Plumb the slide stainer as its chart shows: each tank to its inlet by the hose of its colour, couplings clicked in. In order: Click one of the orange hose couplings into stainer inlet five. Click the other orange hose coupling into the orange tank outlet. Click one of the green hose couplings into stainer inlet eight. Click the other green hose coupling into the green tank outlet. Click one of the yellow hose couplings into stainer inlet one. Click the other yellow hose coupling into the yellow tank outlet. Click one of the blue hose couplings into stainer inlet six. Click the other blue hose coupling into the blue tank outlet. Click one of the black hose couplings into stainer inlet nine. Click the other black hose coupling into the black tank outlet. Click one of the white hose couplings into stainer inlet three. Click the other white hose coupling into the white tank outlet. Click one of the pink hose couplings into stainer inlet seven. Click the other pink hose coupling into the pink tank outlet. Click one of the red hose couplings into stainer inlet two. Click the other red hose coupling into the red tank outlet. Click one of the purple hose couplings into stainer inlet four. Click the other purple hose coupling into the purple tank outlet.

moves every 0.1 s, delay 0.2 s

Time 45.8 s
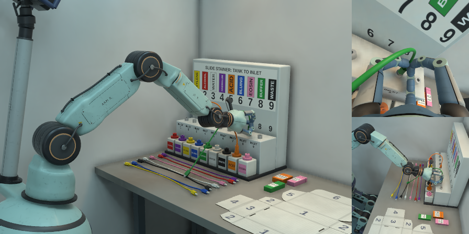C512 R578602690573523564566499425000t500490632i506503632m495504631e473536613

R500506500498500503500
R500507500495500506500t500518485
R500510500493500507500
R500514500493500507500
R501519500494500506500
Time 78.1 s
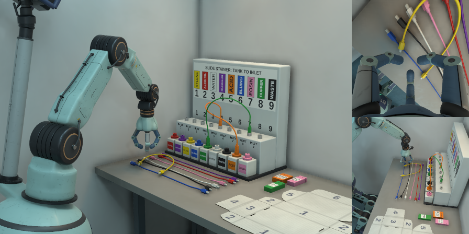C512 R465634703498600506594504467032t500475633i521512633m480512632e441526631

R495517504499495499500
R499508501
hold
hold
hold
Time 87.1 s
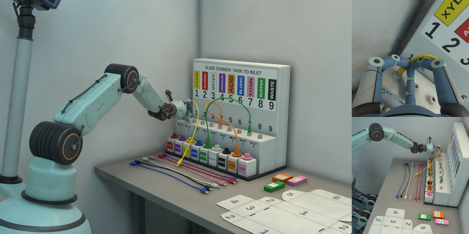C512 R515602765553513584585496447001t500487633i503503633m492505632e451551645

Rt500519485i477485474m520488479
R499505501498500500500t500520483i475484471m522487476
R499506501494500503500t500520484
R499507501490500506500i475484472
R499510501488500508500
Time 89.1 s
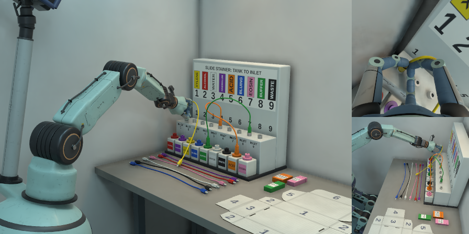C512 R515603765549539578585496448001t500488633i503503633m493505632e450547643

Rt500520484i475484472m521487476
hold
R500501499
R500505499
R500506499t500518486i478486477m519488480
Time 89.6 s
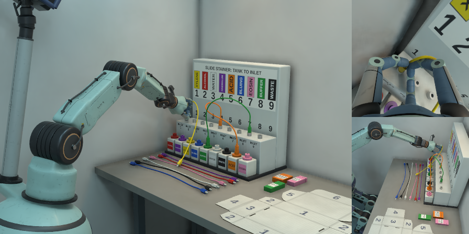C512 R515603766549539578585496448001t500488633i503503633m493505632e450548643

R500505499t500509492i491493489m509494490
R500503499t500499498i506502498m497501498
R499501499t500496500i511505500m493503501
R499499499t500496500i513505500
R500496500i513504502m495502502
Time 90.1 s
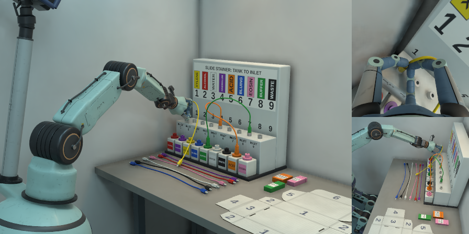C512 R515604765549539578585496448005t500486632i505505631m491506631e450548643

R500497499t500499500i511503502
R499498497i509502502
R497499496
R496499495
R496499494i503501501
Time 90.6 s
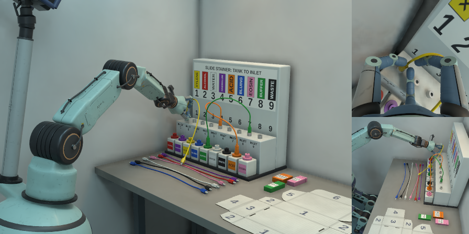C512 R514602764549539578585496448019t500483632i518509632m486508633e449546643

R497499493t500501500i503501501m501499500
R497499494t500505500i492496500m504498500
R496500494i491496500
R496500494501501500500t500504500i495498500m504498500
R496500493501501499500t500502500i495498499
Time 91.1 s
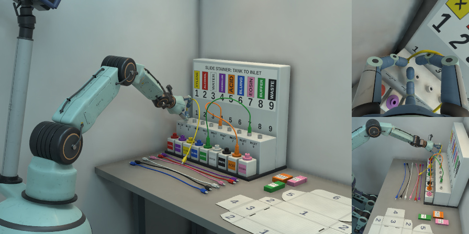C512 R512602761549539578585496448010t500488632i513507633m489507633e449542641

R496501493502500498500t500504497i494497495m506496495
R496500493503500498500t500499500i499500500m501499500
R496500493504501498500t500504498i494497496m507496496
R495499493504500498500t500499501i501501502m498501502
R495500492505500498500
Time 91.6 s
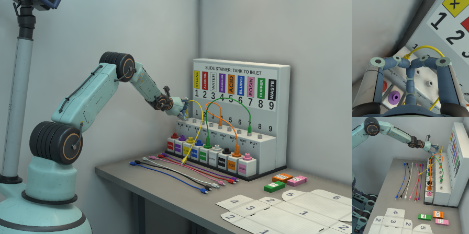C512 R509602757551533579585496447001t500491631i508505630m494503631e447539639

R494500490505499498500t500498501
R490499486505499498500t500499501
R487499481504500499500
R485499478
R485499478
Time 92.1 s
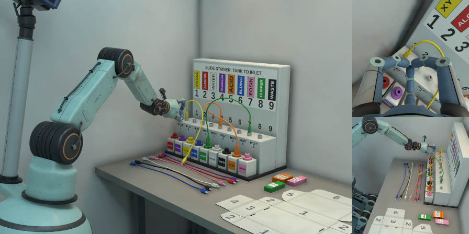C512 R505601751551525582585498447005t500489632i509506632m491505632e446534635

R487499480
R490499485499500500500
R494500492
hold
R500501500
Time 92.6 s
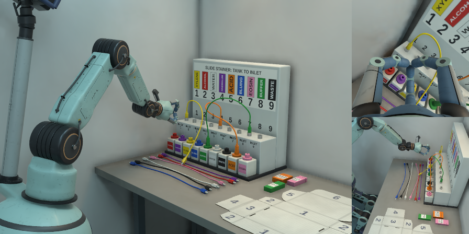C512 R499600742551525582585498447005t500489632i509506632m491505632e444527630

hold
hold
R498500497
R495500493
R491500485
R487501477t500499500i501501500m498501500
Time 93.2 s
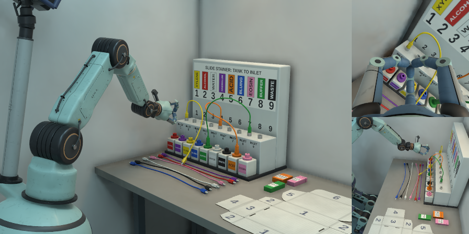C512 R498601740551526582585498447005t500489632i509506632m491505632e443526630

R485506466498501501500t500487500i511506500m488507500
R485512456494503502500
R490522452491505503500
R497531457488508503500
R503537465487509502500
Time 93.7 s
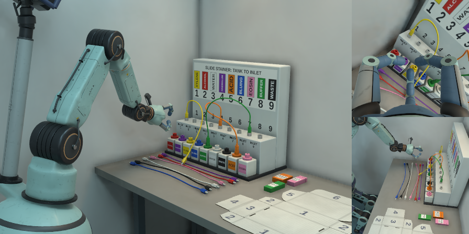C512 R491608718555535576582495443030t500477632i519511632m480511632e440518622

R506536477487509502500
R508534485488510502500
R507532489489510502500
R507528492490509502500
R508526494491508503500
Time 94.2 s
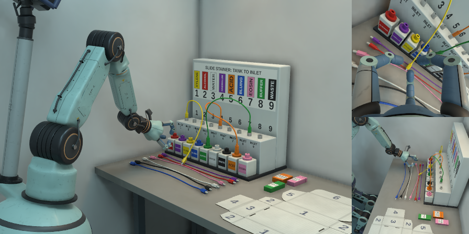C512 R494626708564550559573486433031t500476632i520512632m479512632e441522626

R509523497493508503500
R509519500494507503500
R509515503495506503500
R510513505496506503500
R511511507497506503500
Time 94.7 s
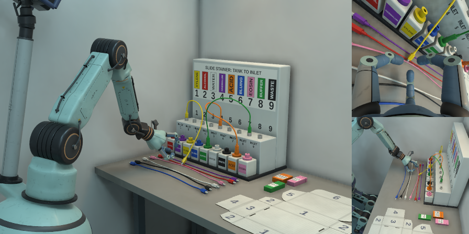C512 R499638707568561541563480425031t500476632i520512632m479512632e443528633

R511509508498505503500
R511507508499505503500
R510507507499504503500
R508506506499503503500
R506503505500503502500
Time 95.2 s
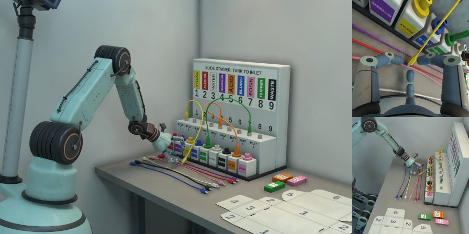C512 R505643710567566533558481421031t500476632i520512632m479512632e445535637

R503501503
hold
hold
hold
R500500500499500501500
R501500500499501501500
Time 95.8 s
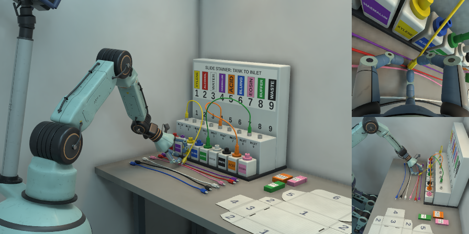C512 R506644711567567532556482419031t500476632i520512632m479512632e445536638

R502500500498502501500
R501500500498502501500
R501500500498502501500
R502499500498502501500
R502499500498502502500
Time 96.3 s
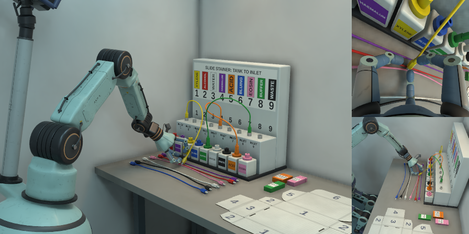C512 R507644711566570527554480418031t500476632i520512632m479512632e445537638

R502500500497502502500
R502500500497502502500
R502499500498502502500
R502499499498502502500
R503499499498502503500
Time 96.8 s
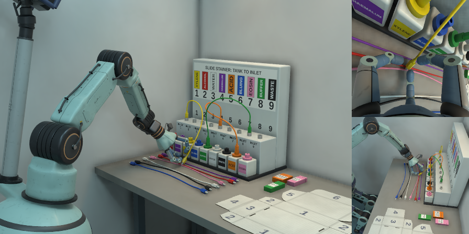C512 R508643711565573522552479417031t500476632i520512632m479512632e446538639

R503500500499502503500
R502500500499502503500
R502500500498502503500
R503499500498501503500
R503499500499501503500
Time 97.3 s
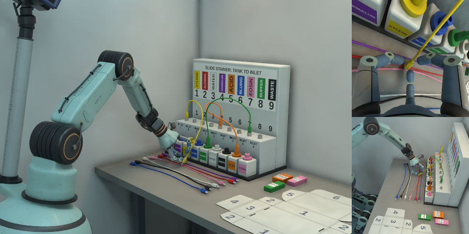C512 R509643711561577517550479416031t500476632i520512632m479512632e447538639

R503500499499502503500
R504500499499502503500
R505499499499502504500
R506500499499501504500
R507501499499501503500t500507500i495497500m505497500
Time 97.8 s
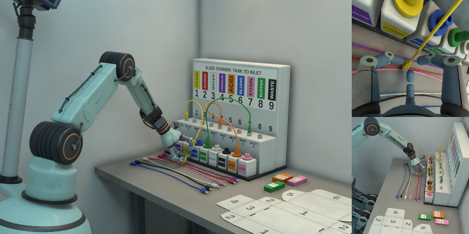C512 R511643710556582514549481415031t500476632i520512632m479512632e448539639

R508505499t500502500i499500500m501500500
R508507500t500504498i496498498m504498498
R505506501t500504500i496498500m504498500
Rt500503501
Rt500503501
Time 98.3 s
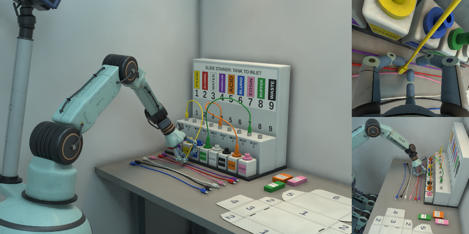C512 R514646710555583513548481415023t500481632i517510631m483510631e451542639

Rt500503501i496498501m504498501
Rt500504500i496498500m504498500
Rt500499500i496497500m499500500
Ri496497500m499500499
Ri496497500
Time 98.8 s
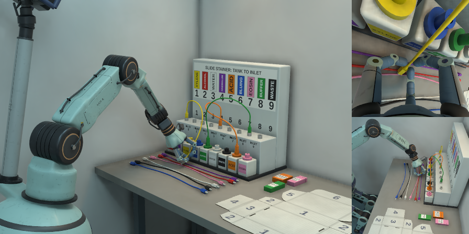C512 R514646710555583513549481415014t500484633i511506633m486509633e450542639

Ri496498500
Ri495498500
Ri495498500
Ri495497500
Ri495497500
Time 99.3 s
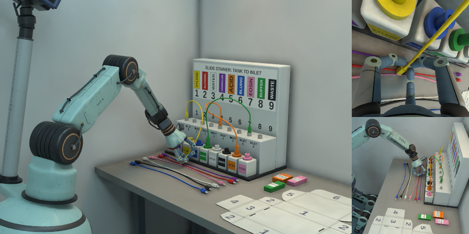C512 R514646710555583513549481415011t500483633i505504633m486509632e450542639

Rt500502499i498499498m501499499
Rt500506497i495497495m506496497
Rt500509495i492495492m510494494
Rt500509496i491494492m510494494
Rt500505497i494496495m505497497
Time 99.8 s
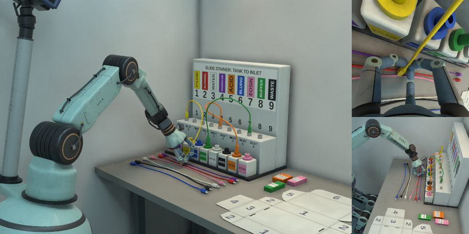C512 R514646710555583513549481415002t500486632i501501631m490506630e450542639

Rt500503499i497497498m501499500
hold
hold
Ri498498498m501499499
Rt500498499i506503500m497501500
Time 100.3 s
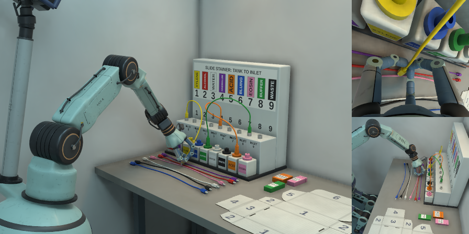C512 R514646710555583513549481415003t500486632i501502631m490506631e450542639

Rt500493500i515508501m492504501
Rt500491501i519510502m490505502
Rt500492501i516508501
Ri509505501
hold
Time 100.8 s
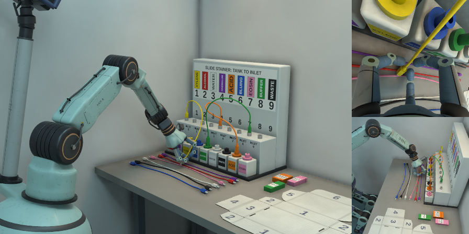C512 R514646710555583513549481415029t500477633i519511632m480511633e450542639

hold
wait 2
R499498499
R497494499
R491491497
R484491493
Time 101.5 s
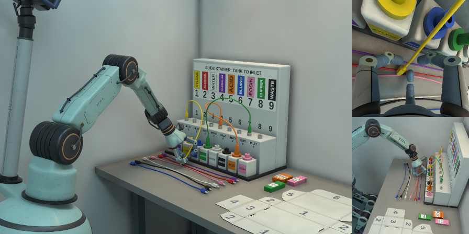C512 R514644710555583513549481415032t500475633i521512633m479512633e450541639

R484493493
R490497496500501500500
hold
hold
R502501500501498501500
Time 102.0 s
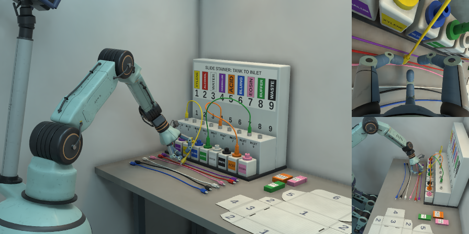C512 R508641707555582513548481414032t500475633i521512633m479512633e447536637

R503501500503496502500
R503502500504494503500
R504502501505492504500
R505502501506492504500
R506503501506493503500
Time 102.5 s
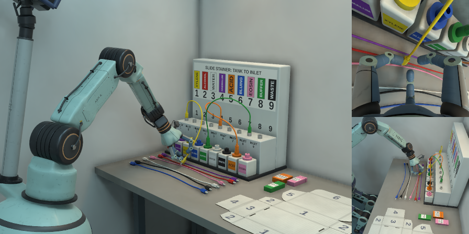C512 R509642708550584522556488418032t500475633i521512633m479512633e449535634

R507505502506494502500
R507507503505495502500t500507500i495497500m506497500
R507509503t500502500i499499499m502499499
R507509504t500504498i495497497m505497497
R504505503t500504500i495497500m505497500
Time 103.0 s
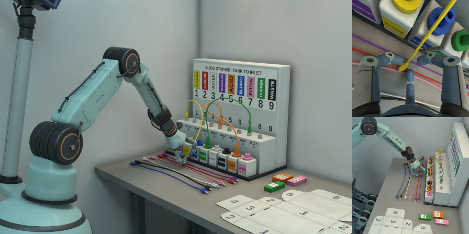C512 R513645709544583534564497423025t500479633i519511633m482510633e453535633

R501502501t500503501i496498501m504498501
Rt500503501i497498501
Rt500504500i496498500m504498500
Rt500504500i496497500m505497500
Rt500504500i496498500
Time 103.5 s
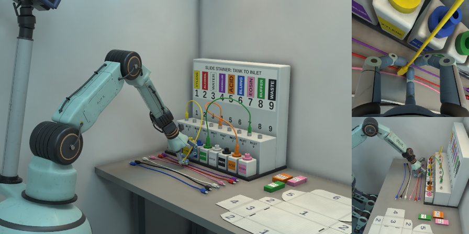C512 R514647710544583534564497423014t500484633i513508633m487507633e454537633

Rt500499500i496498500m500500499
Ri496498500
Ri496497500
Ri496497500
Ri495497500
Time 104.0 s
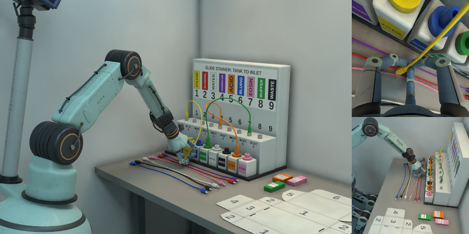C512 R514647710544583534564497423010t500484633i508505633m488507632e454537633

Ri495497500
Ri495497500
Rt500502499i498499498m501499499
Rt500506497i495497495m506496497
Rt500506500i498499500m504498501
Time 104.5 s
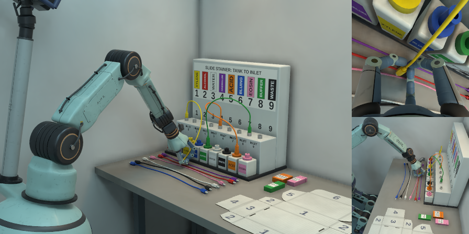C512 R514647710544583534564497423005t500484633i502501633m488507632e454537633

Rm503498501
Rt500504501m503498501
Rt500506499m505497499
Rt500506499
Rt500507498m506496498
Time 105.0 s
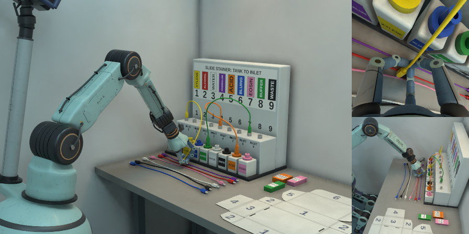C512 R514647710544583534564497423000t500489634i502501634m491506634e454537633

Rt500507498m506496498
Rt500508498m507496498
Rt500508498m507495498
Rt500504497i495496496m505497496
Rt500508494i491493492m510494492
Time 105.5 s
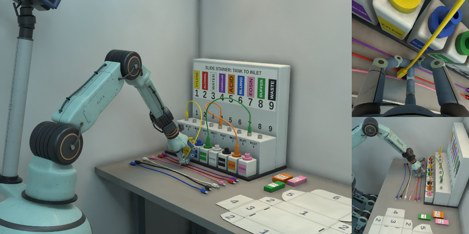C512 R514647710544583534564497423000t500493636i504504636m492505636e454537633

Rt500511491i487491488m514492488
Rt500513490i485490486m516491486
hold
Rt500512491m515492487
hold
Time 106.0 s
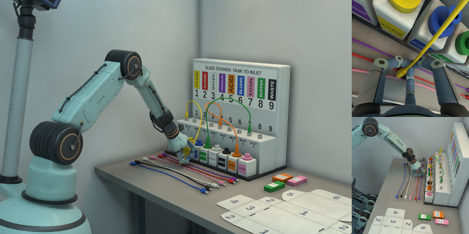C512 R514647710544583534564497423000t500493635i503504635m492504635e454537633

hold
Rt500509492i489491489m513493489
Rt500499496i500498494m503499494
Rt500487498i513505498m491506497
Rt500483499i517508498m487508498
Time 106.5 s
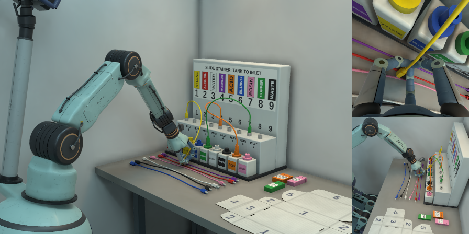C512 R514647710545583534564497423000t500493634i503504634m492504635e454537633

hold
Rt500493500
hold
hold
hold
